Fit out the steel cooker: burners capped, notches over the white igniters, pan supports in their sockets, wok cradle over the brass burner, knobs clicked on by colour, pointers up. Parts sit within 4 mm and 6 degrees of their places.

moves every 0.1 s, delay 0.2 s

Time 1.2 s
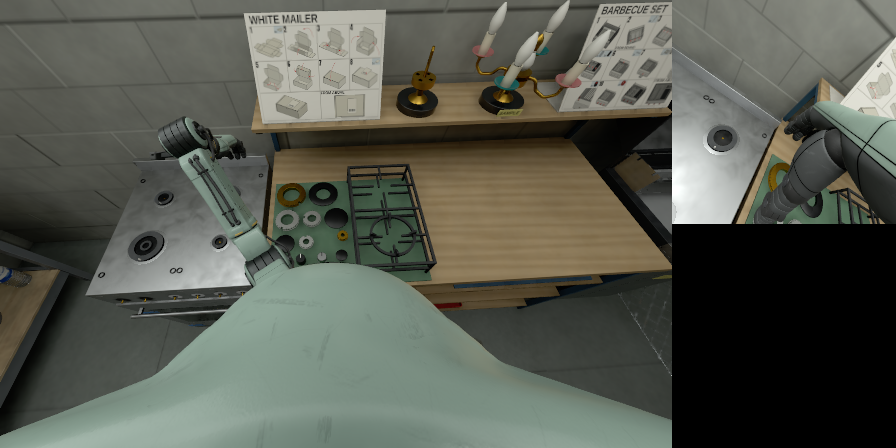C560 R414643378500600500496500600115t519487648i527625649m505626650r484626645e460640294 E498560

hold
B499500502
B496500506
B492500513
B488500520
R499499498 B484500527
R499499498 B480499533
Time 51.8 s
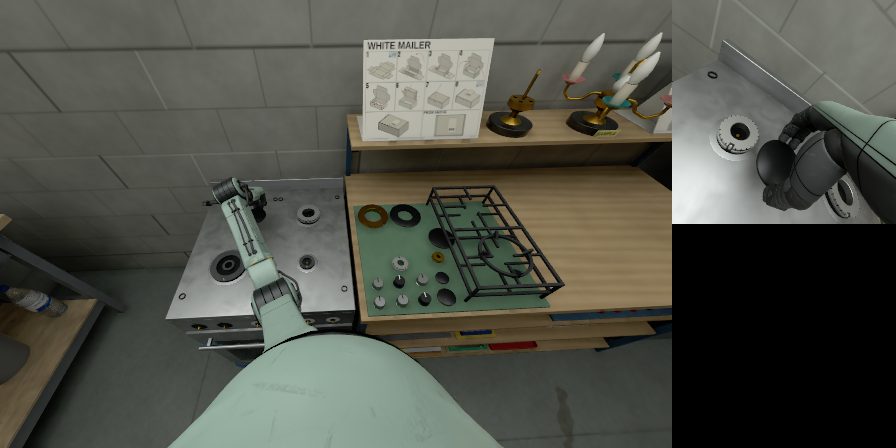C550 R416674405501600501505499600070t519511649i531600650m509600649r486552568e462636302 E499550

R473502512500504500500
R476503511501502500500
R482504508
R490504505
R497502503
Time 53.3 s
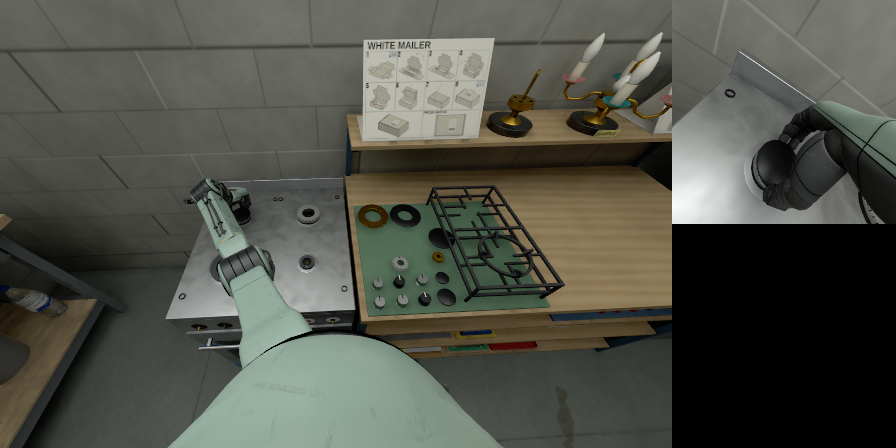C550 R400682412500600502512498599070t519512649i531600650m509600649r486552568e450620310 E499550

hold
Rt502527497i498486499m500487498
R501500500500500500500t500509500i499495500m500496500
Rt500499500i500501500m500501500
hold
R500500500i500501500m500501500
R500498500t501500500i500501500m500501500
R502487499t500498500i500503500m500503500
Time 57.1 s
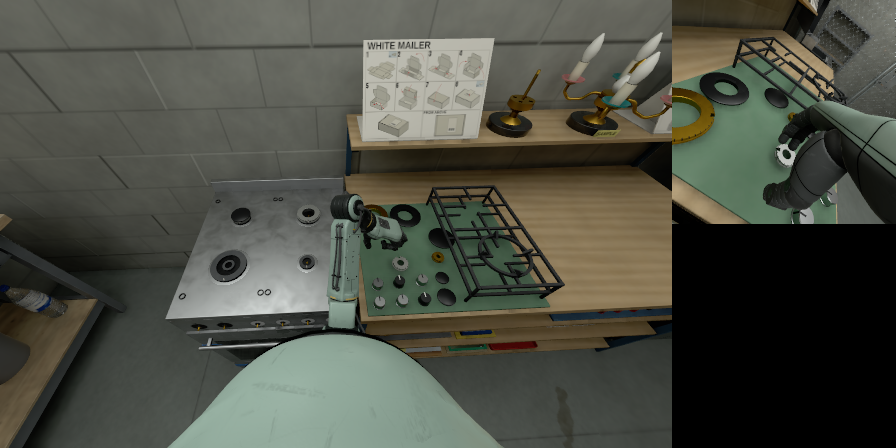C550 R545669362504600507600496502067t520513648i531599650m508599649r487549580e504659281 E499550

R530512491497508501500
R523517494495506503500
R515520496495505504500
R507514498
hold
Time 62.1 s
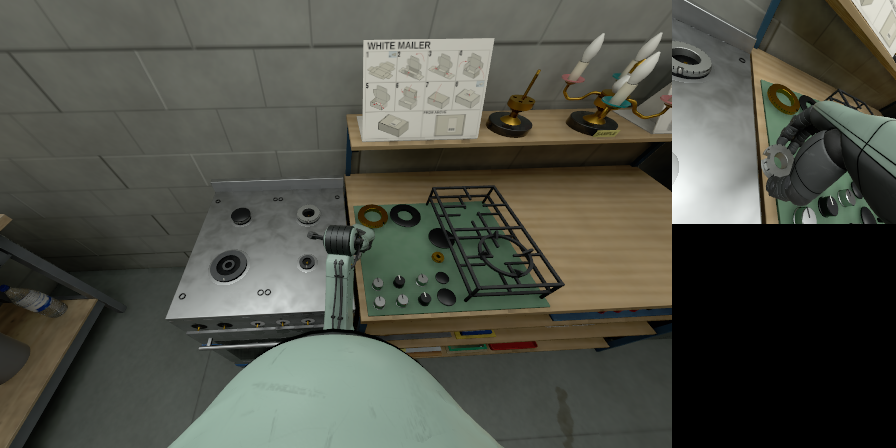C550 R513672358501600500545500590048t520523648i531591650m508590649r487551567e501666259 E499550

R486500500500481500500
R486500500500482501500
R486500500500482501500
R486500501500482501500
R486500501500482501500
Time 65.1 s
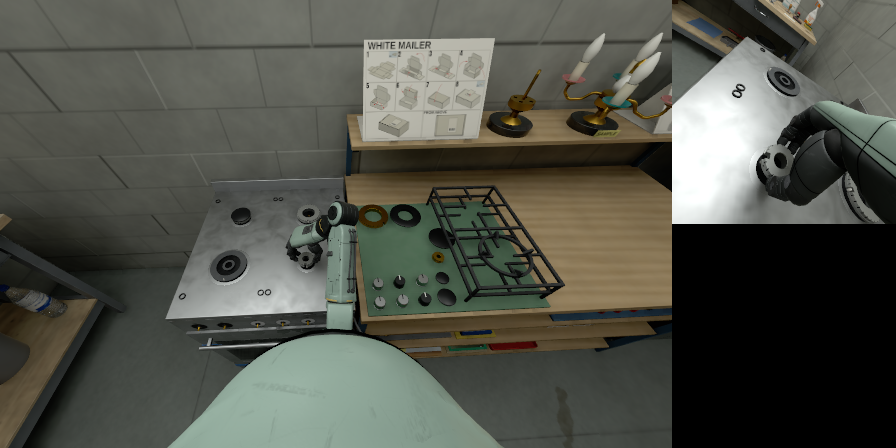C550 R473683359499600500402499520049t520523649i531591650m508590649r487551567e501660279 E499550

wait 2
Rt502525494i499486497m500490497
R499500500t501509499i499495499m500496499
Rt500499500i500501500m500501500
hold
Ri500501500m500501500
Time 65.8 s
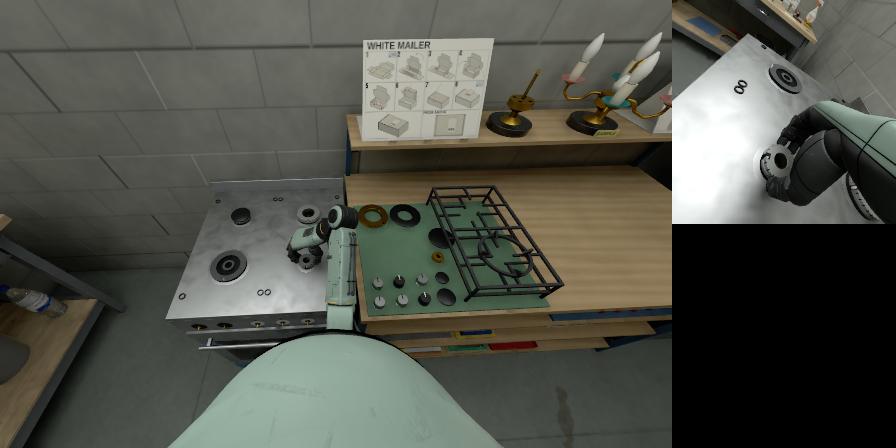C550 R473684359499600500402499521051t520521649i531591650m507590649r487551567e501660278 E499550

R501497500t501500500i500501500m500501500
R504484500t501498500i500503500m500503500
R510471500502501501500t500499500i500502500m500502500r500500501
R526470500504506502500t500499500i500501500m500501500r500499502
R541477500505511502500i500498500m500499500r500498506
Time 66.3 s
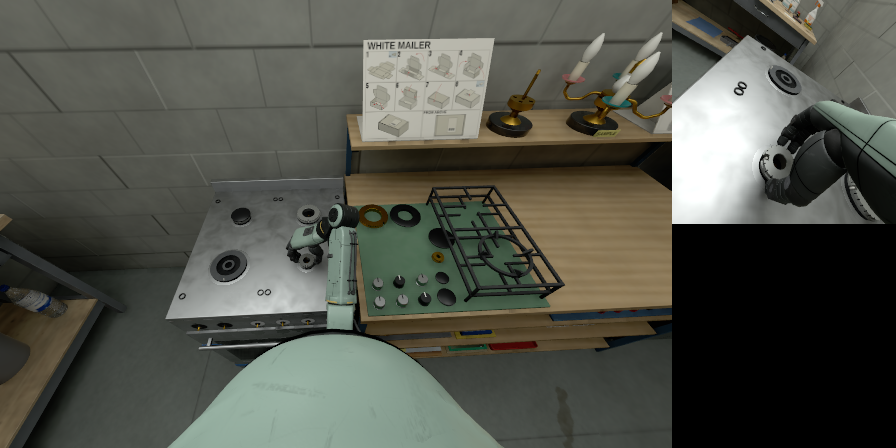C550 R474680359499600501402499521056t520519649i531594650m507593650r487551567e503659280 E499550

R550486501504513502500t499501500r500499506
R554494502503512501500m501499500r500499507
R555498502502511500500r500499506
R555498502501510499500r500499505
R555498503500510499500
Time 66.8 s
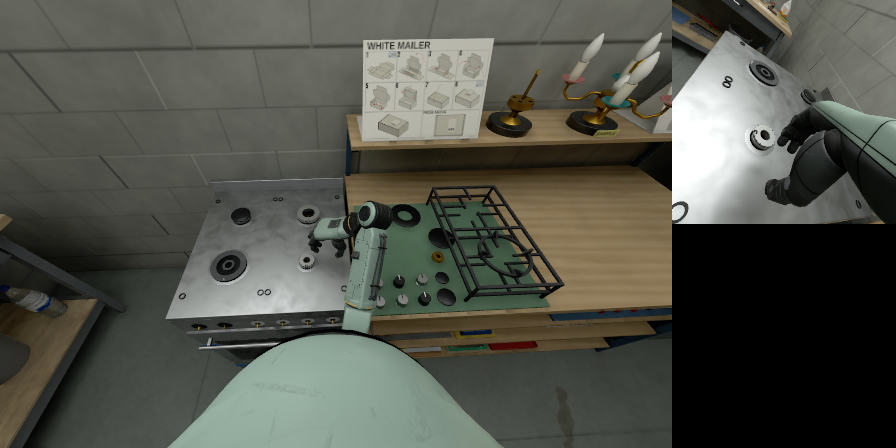C550 R498671360497600509408493539054t519519649i531593650m508592650r487549576e512660277 E499550

R555499503500510499500
R555500502500509499500
R555499503499508498500
R554500503499508497500
R554500503499507496500
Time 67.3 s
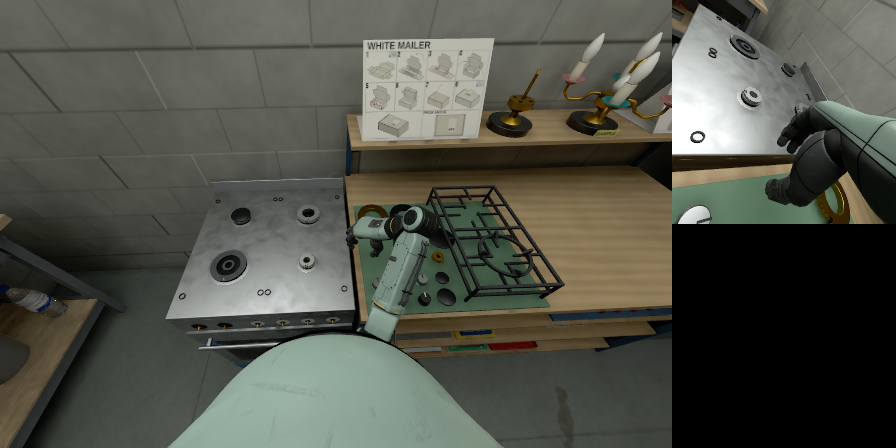C550 R529670361498599510417493555054t519520649i531593650m508592649r487549579e523657279 E499550

R554501503498506496500
R554501503498506497500
R554501503499507497500
R554502502501508496500
R554503502503509495500
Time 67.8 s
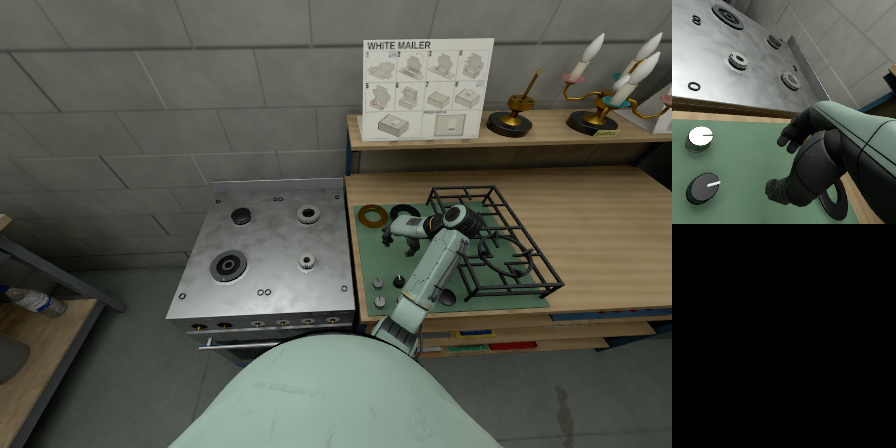C550 R559670363504600507424499565054t519520649i531593650m508592649r487549579e536650283 E499550

R552503502504510495500
R545505502503510496500
R537508502503508496500
R527513502
R518517501
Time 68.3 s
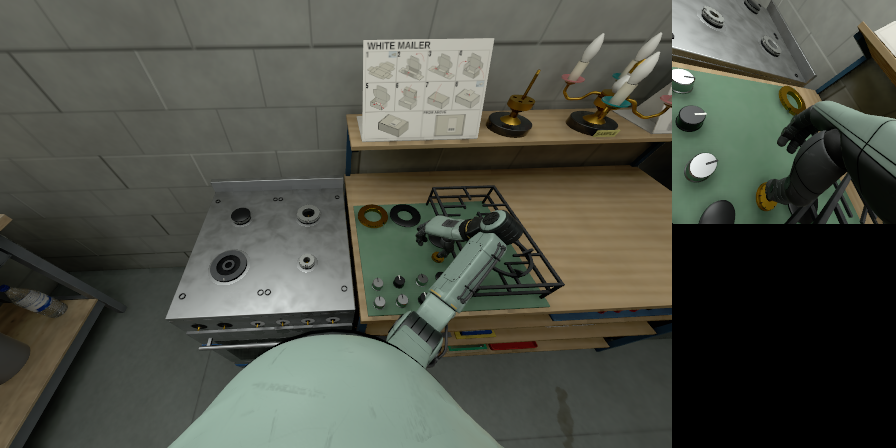C550 R587673364512599510437500577054t519520649i531593650m508592649r487549579e546646283 E499550

R509512501
hold
hold
hold
R499507501
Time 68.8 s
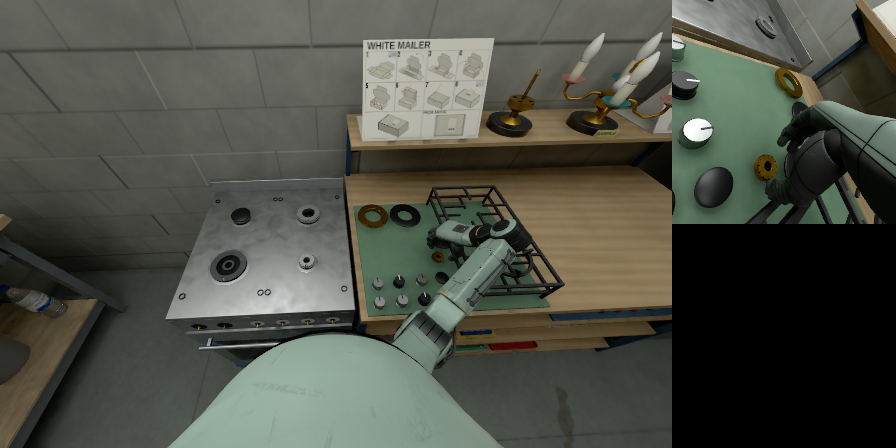C550 R594678365514598511438500579054t519520649i531593650m508592649r487549579e548645282 E499550

R500515503
R500518503
R500517501t500502500i500498500m500499500
R499514500t500505500i500495500m500495500
R499509500t500508500i500492500m500492500
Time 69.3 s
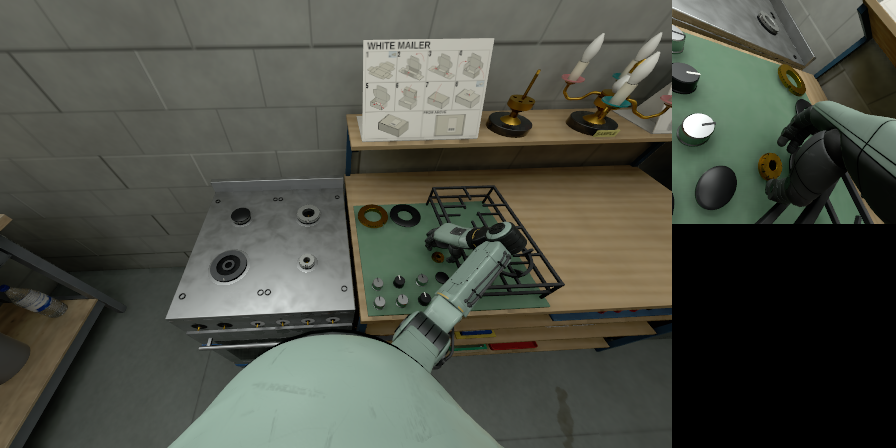C550 R594685365514598511438500579053t519520649i531592650m508592649r487549579e547645282 E499550

R500505500t500510500i500490500m500490500
Rt500503500i500493500
Rt501506498i499498499m500499499r500500499
Rt502519495i499494498m499495497r500500497
Rt503531490i498488496m499490495r500500496
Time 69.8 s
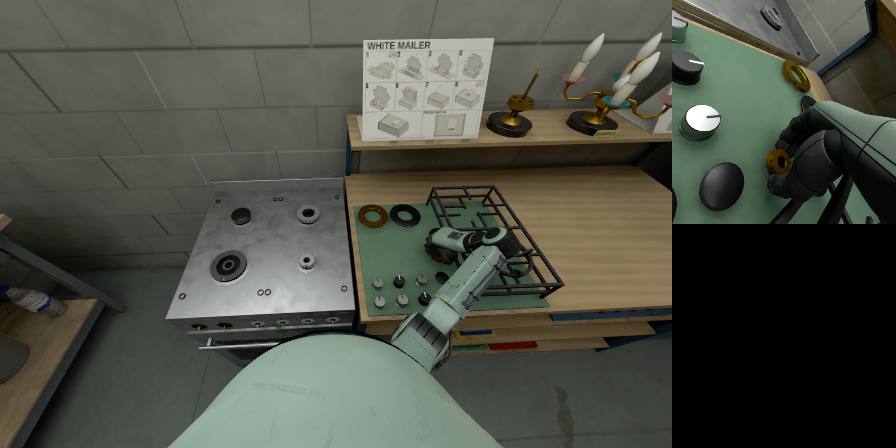C550 R594688366514598511438500579038t519526649i531583650m508583650r487549579e546646282 E499550

R499498500t503528492i498486496m499488496
R499491500t503529492i498482496m500485496r500500497
R500483500r500500497
R500479500t502529491r500500497
R500480500r500501497
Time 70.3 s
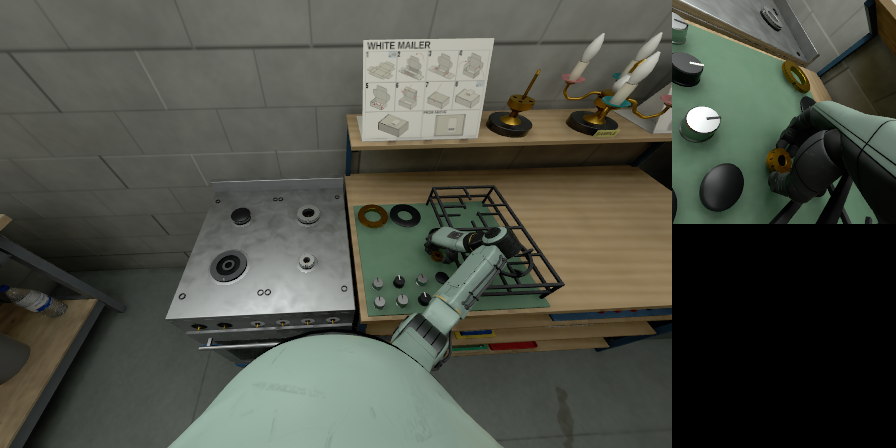C550 R594684365514598511438500579035t520529648i531584650m508583649r487549574e547646282 E499550

R500488500
Rr500501497
R500500500
Rr500501498
R498499500
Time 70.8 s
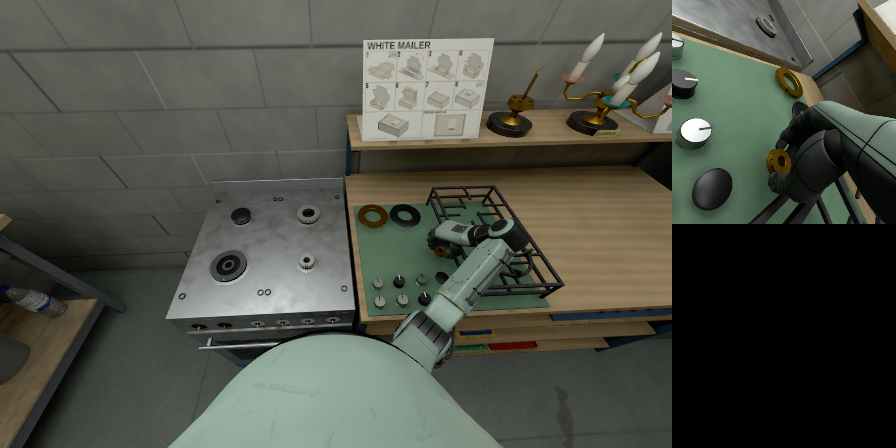C550 R594679365514598511438500579035t519529648i531584650m508582649r487550569e548645283 E499550

R489496500r500502499
R478493499
R464491498
R454490497
R449491497500502500500
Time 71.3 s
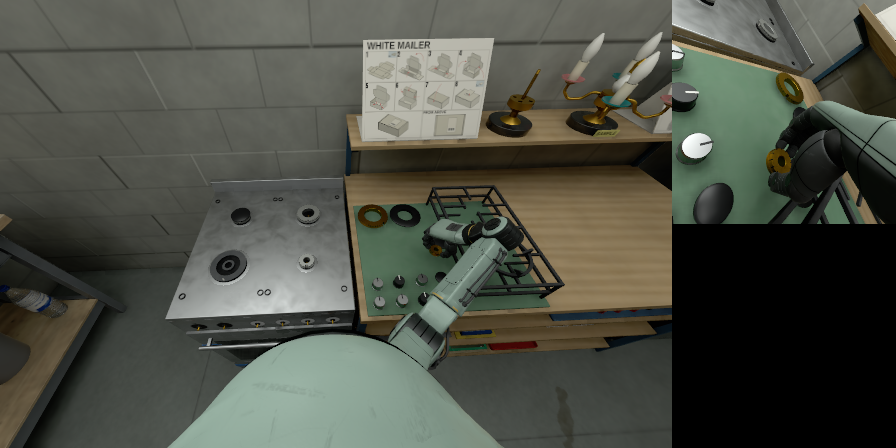C550 R584676365514598511438500579035t519529648i531584650m508582649r487552568e542649281 E499550

R448493497500505500500
R447496498499506501500
R447497498499507501500
R447498498500507500500
R446499497500507500500
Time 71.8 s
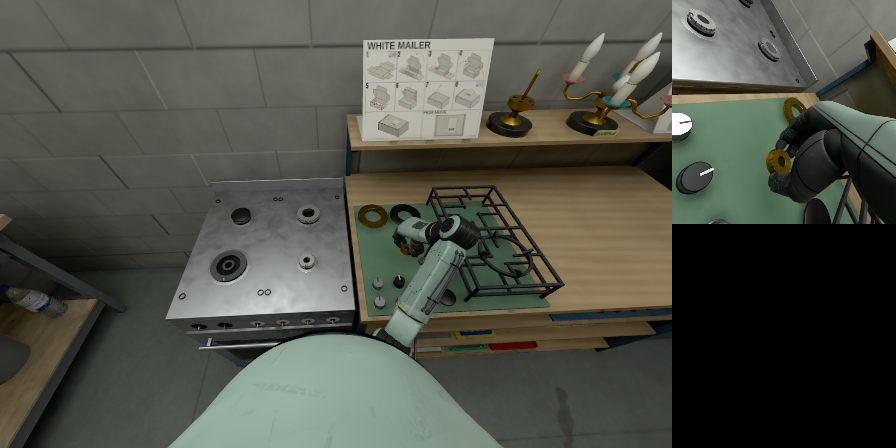C550 R556673363515598509446501584035t519529648i531584650m508582649r487552568e525658275 E499550

R446499497500507501500
R447498497500507501500
R448498498500506501500
R447499498500506501500
R447499497500507500500
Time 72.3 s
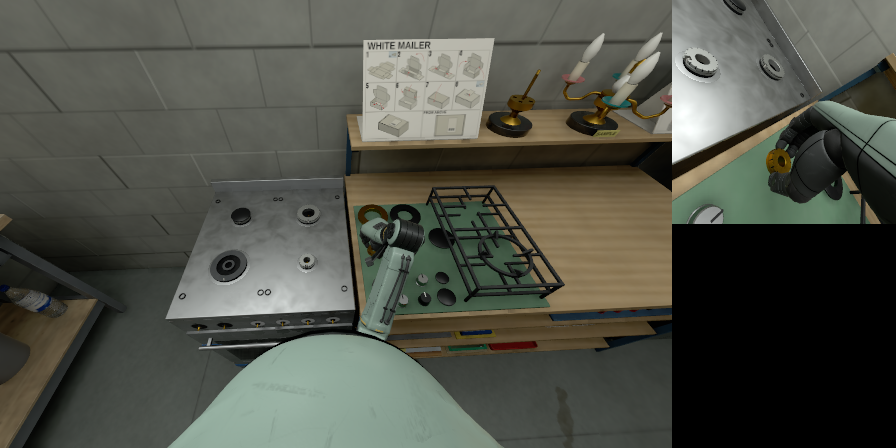C550 R527672362516598507458501591035t519529648i531584650m508582649r487552568e510663266 E499550

R447499497500507500500
R446499497500506501500
R447499497501506501500
R447500497501507501500
R447500498500507500500
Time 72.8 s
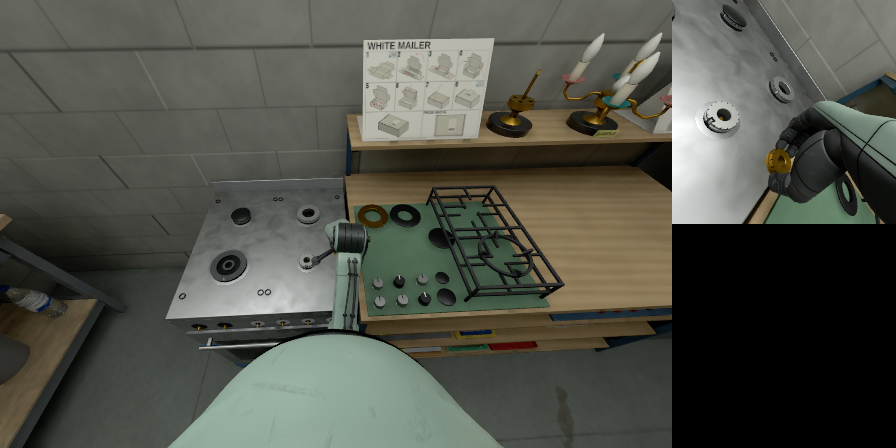C550 R494671359517598505471500596035t519529648i531584650m508582649r487552568e500665261 E499550

R447500498500506500500
R446500498500506501500
R447501497500507501500
R447501497500507501500
R447501497500506501500
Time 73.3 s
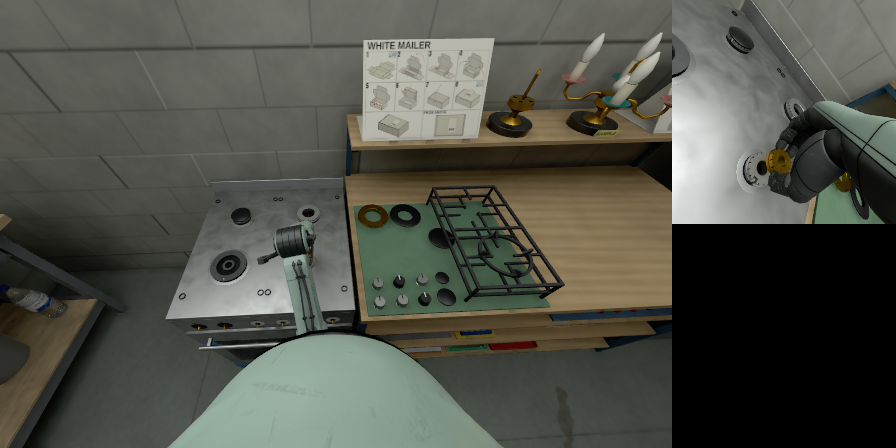C550 R468672358518598503483500599035t519529648i531584650m508582649r487552568e491665262 E499550

R447501497500506500500
R447501498500507500500
R447501498500507501500
R447502497500506501500
R447502497500506500500
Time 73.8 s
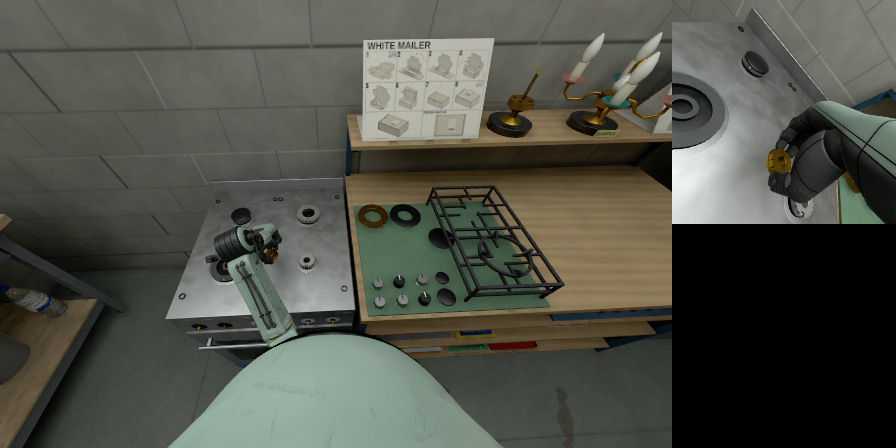C550 R438672357518598501496500600035t519529648i531584650m508582649r487552568e478661268 E499550

R448502497500508500500
R451502498500509501500
R458504498500507501500
R466506498
R475511498500501501500
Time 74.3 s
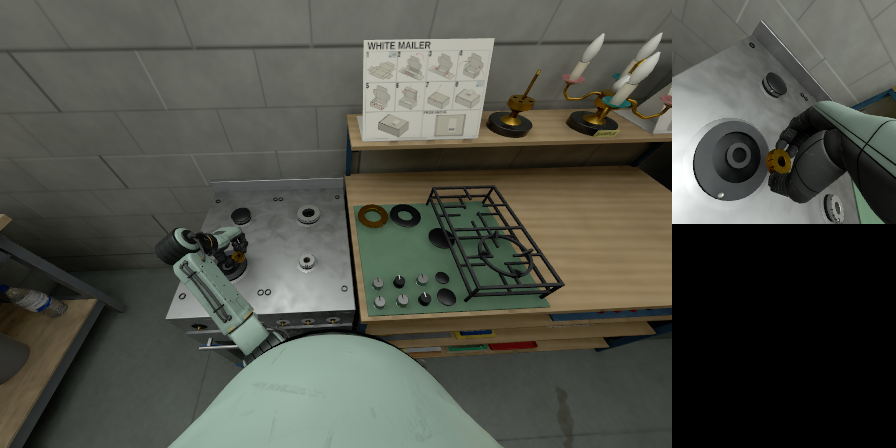C550 R411674355518598498511500599035t519529648i531584650m508582649r487552568e461653274 E499550

R483513499
R491509500
R497503500
hold
hold
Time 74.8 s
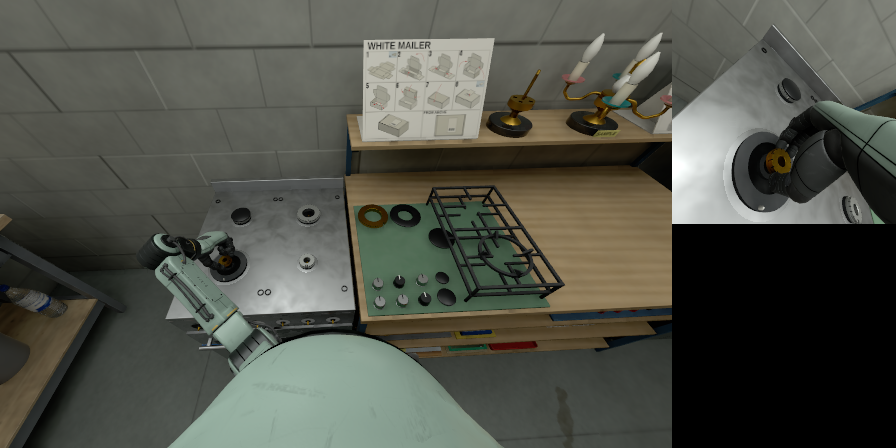C550 R403679354517598498512500599035t519529648i531584650m508582649r487552568e457651274 E499550

hold
hold
R501506501t501529491m499486494
R502512502500500499500
R502513501
R501510500
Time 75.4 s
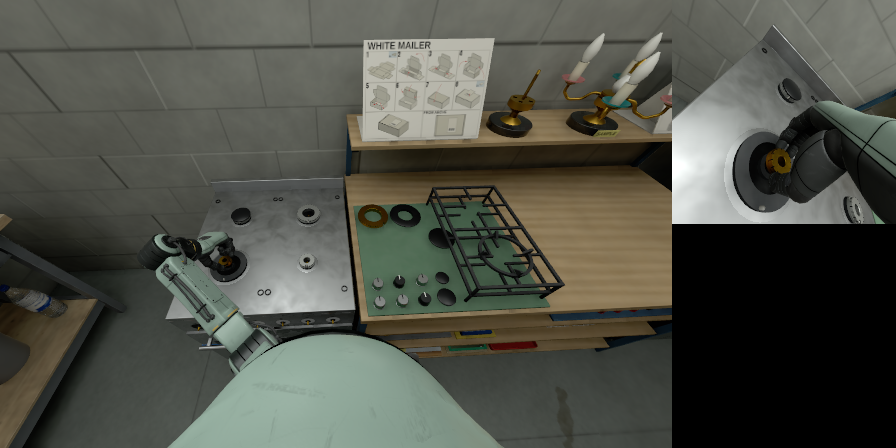C550 R403682355518598498512500599035t518529648i531583650m508582649r487552568e457652274 E499550

R501506500
hold
hold
R500500500t502523494i499488497m500490497
Rt501508499i500496499m500497499
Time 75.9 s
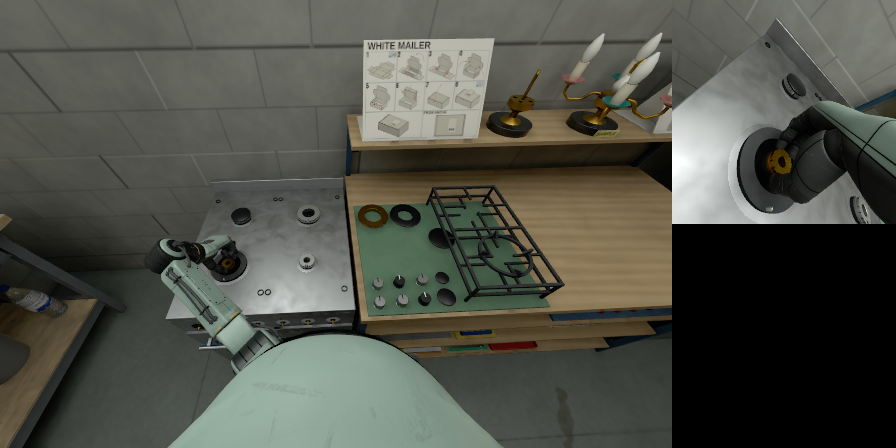C550 R403684355518598498512500599035t518529648i531583650m508582649r487552568e458652273 E499550

R500499500t500499500i500501500m500500499
Rm500501500
hold
R501497500t500500499i500501500m500501500
R504485500t500498500i500503500m500503500
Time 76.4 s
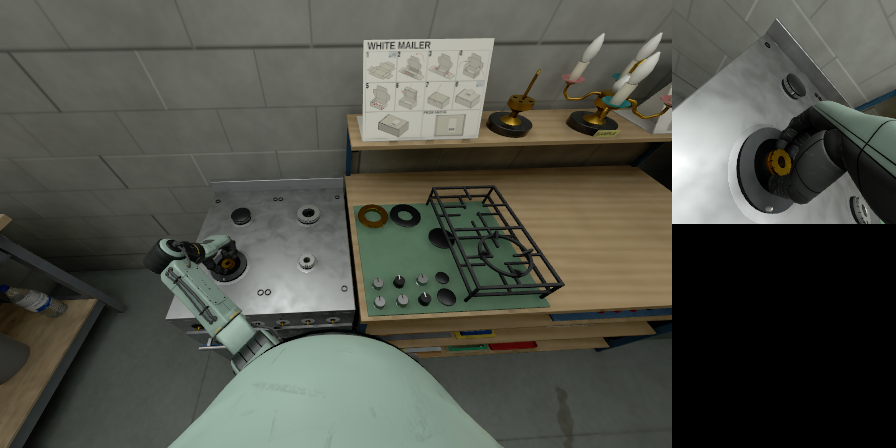C550 R404684355518598498512500599039t518526648i531585650m508584649r487552568e458652273 E499550

R510472500t500498500r500500501
R525470498500498500500t500495500i500505500m500505500r500498503
R540476497500495500500t501494500i500506500m500506500r500498506
R550487497500493500500r500499506
R555495497500493499500t501497501r500499506
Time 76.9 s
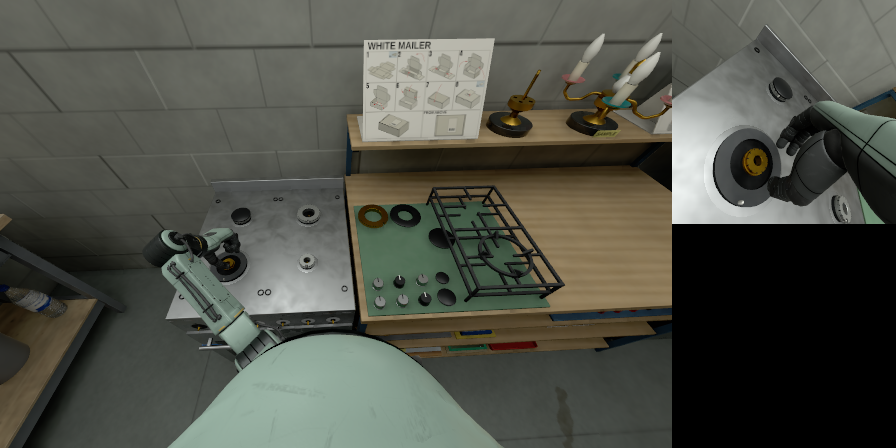C550 R416671354517599499507499600052t519521648i531592650m508591649r487550572e463654273 E499550

R556498496499493499500r500499505
R555498496499494499500m500501501r500498504
R555499497500494499500
R555499497500494499500
R555499496500494500500r500500501
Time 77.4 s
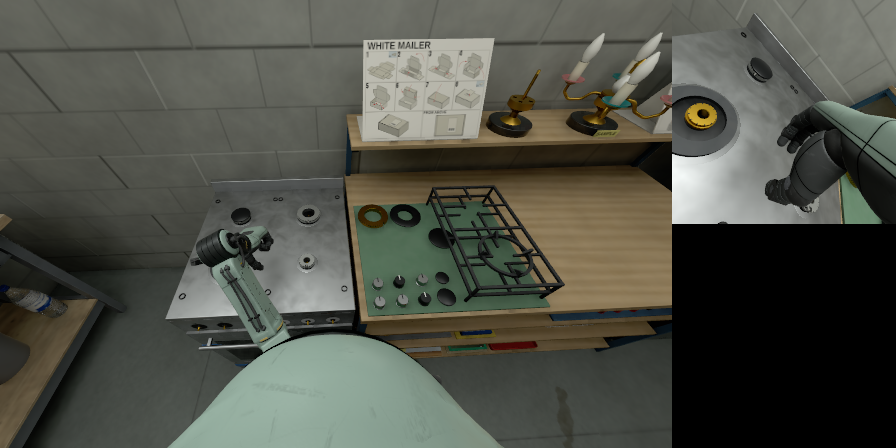C550 R447670352518598502494500600056t519519649i531593650m508593650r487548579e481662265 E499550

R555498497500494500500
R554499497500494499500
R554499497500494499500
R554499497500494499500
R553499496500494499500
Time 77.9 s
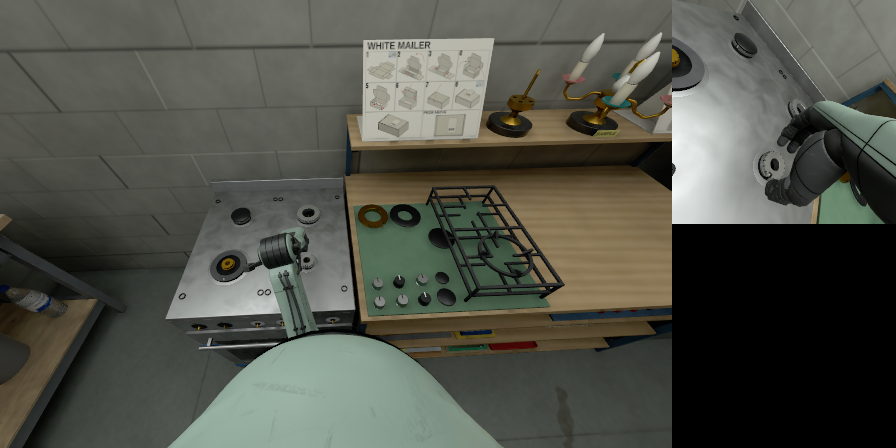C550 R477669351517598504481499598056t519519649i531593650m508593650r487548580e494666256 E499550

R551500496500494500500
R550500497499494500500
R549500498499495500500
R548500498499495501500
R548500497499495502500
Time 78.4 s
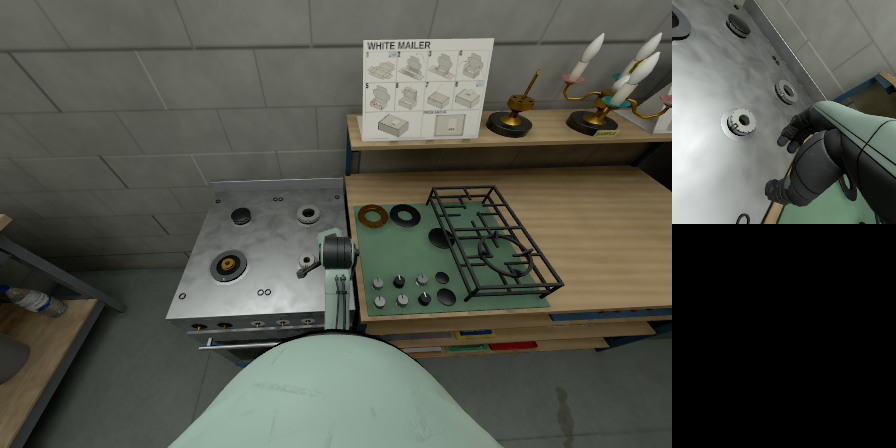C550 R502669349516599505471500596056t519519649i531593650m508593650r487548580e501667253 E499550

R549500497499495502500
R550501497499494502500
R553501497499494502500
R555501497498494502500
R555501497498494502500
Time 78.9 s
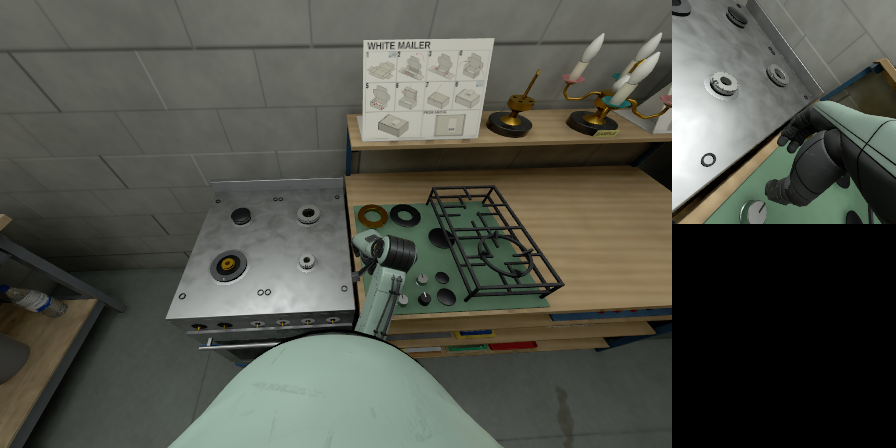C550 R533670348510599505459499591056t519519649i531593650m508593650r487548580e510665259 E499550

R555501497498494502500
R555501497499494502500
R555501497499494502500
R555502497499494502500
R555502497500494501500
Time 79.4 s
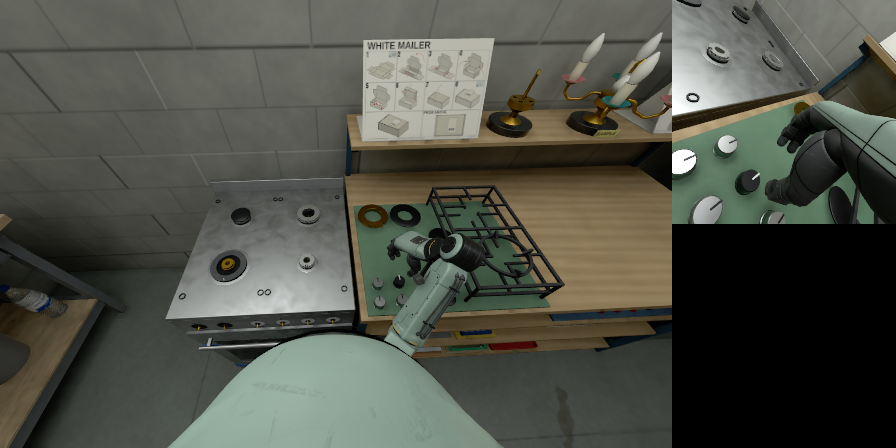C550 R563670346504600504448499586056t519519649i531593650m508593650r487548580e527660268 E499550

R552503497501494501500
R546505497501494501500
R539508497499496501500
R531512498497497501500
R520517500497498501500
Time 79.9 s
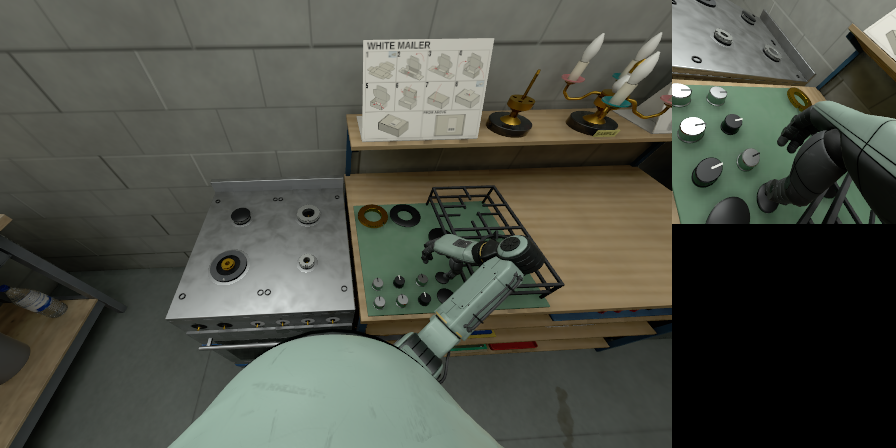C550 R586673345500600504440497580056t519519649i531593650m508593650r487548580e545650273 E499550

R511517500498499500500
hold
R500501500
hold
hold
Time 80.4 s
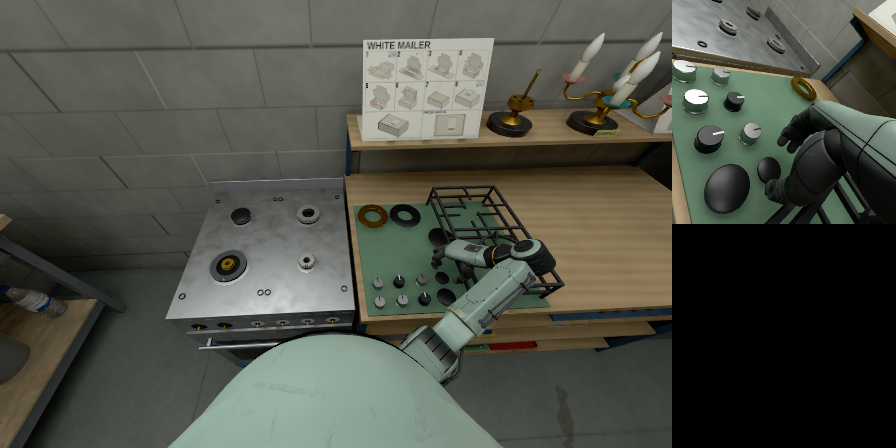C550 R592679344499600501438499579056t519519649i531593650m508593650r487548580e550647275 E499550

R500508502
R500516503500499500500
R500519502
R500517501t500502500i500498500m500498500
R500514500t500506500i500494500m500494500
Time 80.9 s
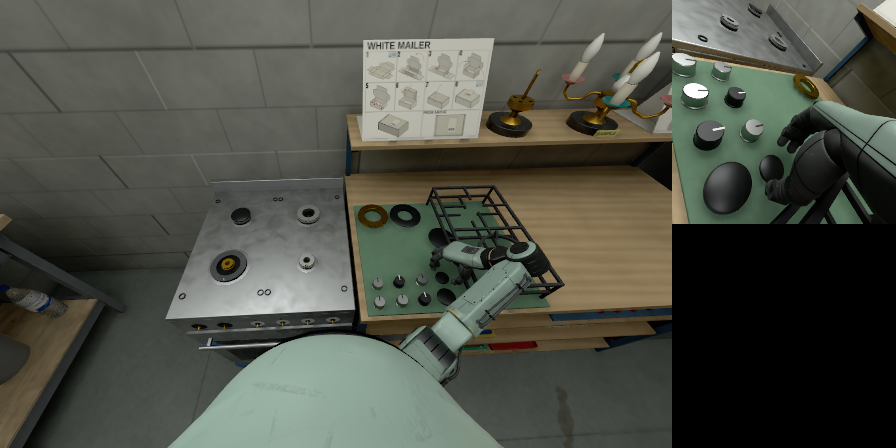C550 R593685345499600501438499578056t519519649i531593650m508593650r487548580e549648275 E499550

R500510500t500509500i500491500m500491500
R500505500t500511500i500490500m500490500
Rt500511500i500494500m500494500
Rt500501500i500499500m500495500
R499504501t501513497i499494498m500495498r500500498
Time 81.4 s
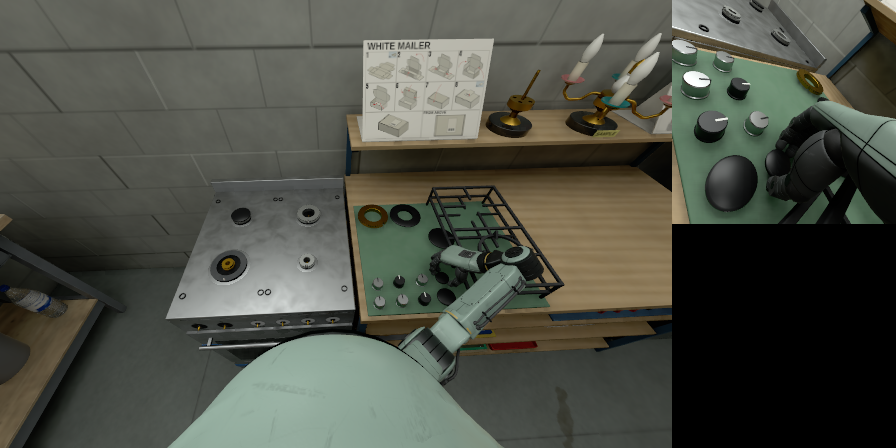C550 R593689346500600501438499578040t519524650i531584651m508583650r487548580e548648275 E499550

Rt502526493i498487497m500490496r500500496
R499502500t503537489i498484496m499486494
R499494501i498485496r500500496
R499486501t503536489i498482495m500485494r500500497
R500480500r500500497
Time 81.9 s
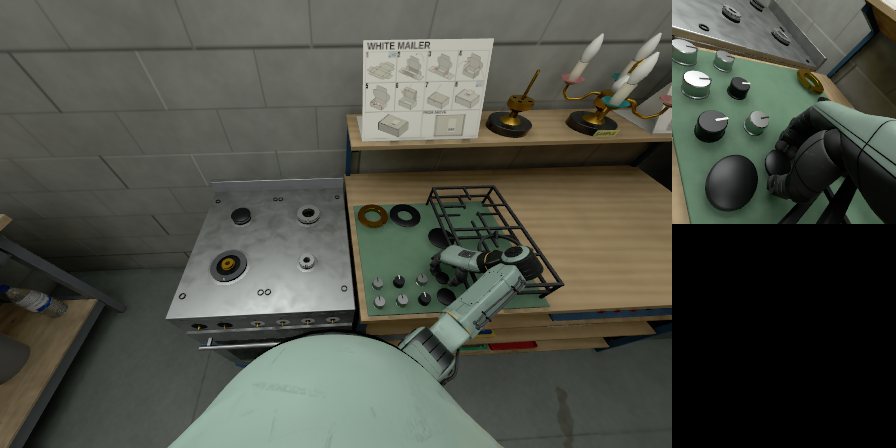C550 R592687345499600501438499578037t520526649i531583650m507581650r487548575e548648274 E499550

R500480499r500501497
R500486499
Rr500501497
hold
Rr500501497
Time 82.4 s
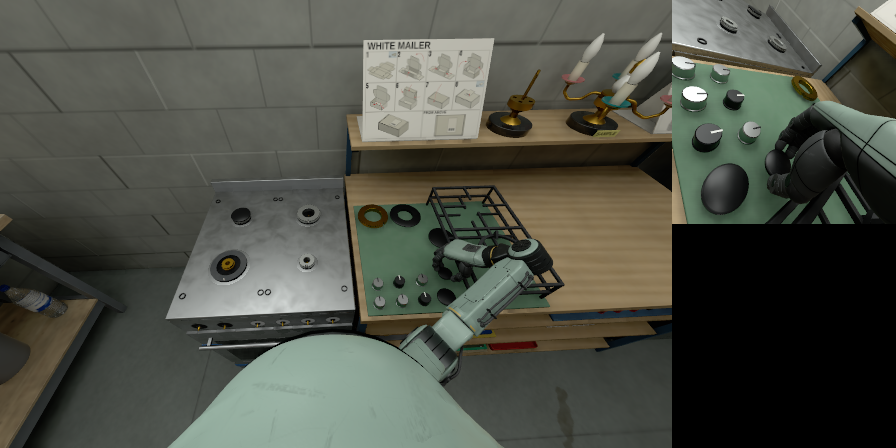C550 R593680345499600501438499578037t519526649i532582650m508581650r487549570e549647275 E499550

R498499500
R488496501
R476492502r500502499
R463489502501501499500
R454488502502502499500
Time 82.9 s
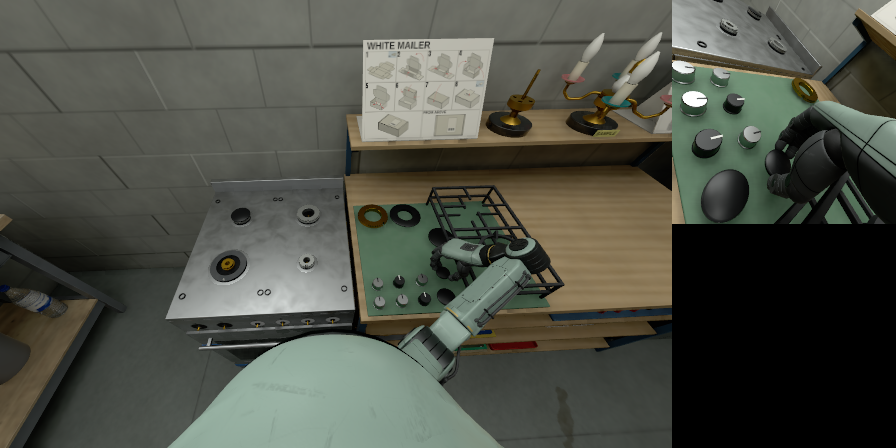C550 R585678346500600501438499578037t519526649i532582650m508581650r487551567e546649275 E499550

R448490502501503500500
R446493503499504501500
R445496503499506501500
R445497503499507501500
R444498503499507502500
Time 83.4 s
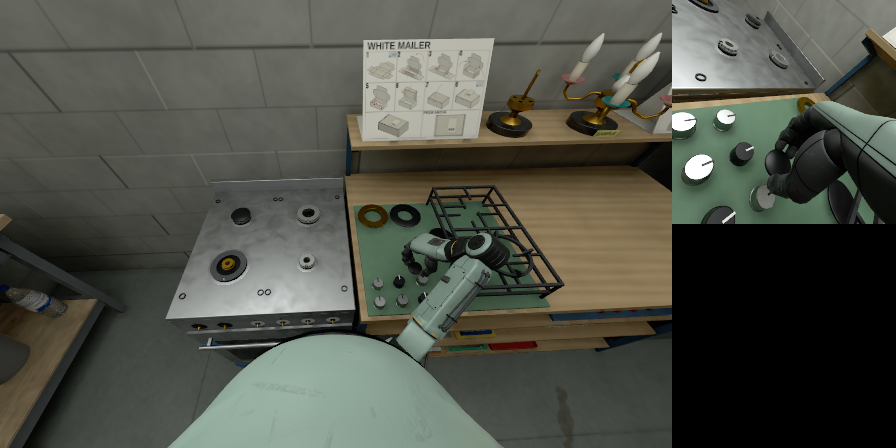C550 R560674347501600502444499583037t519526649i532582650m508581650r487552567e529659269 E499550

R445498504500507501500
R445498503500507501500
R445498503500507501500
R445499503500507501500
R445499503500507500500
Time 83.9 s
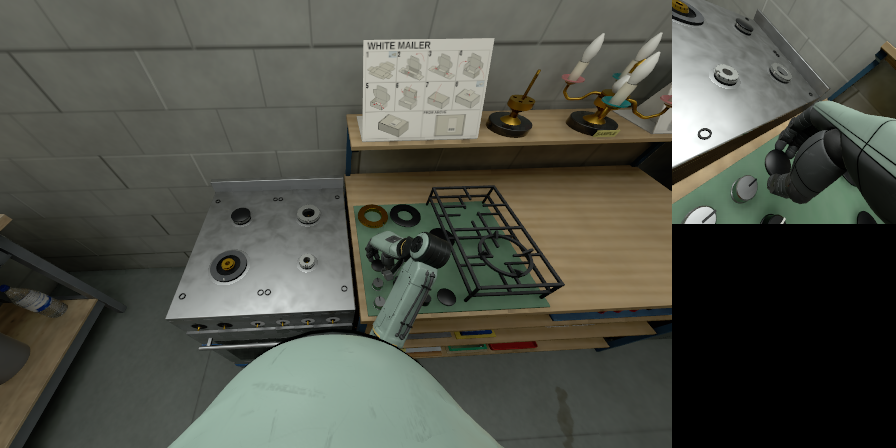C550 R529673348500600501456499590037t519526649i532582650m508581650r487552567e512664261 E499550

R445499503501507500500
R445499503501507501500
R446499503500507501500
R447499503500507501500t505535490m499485495
R447500503501507501500
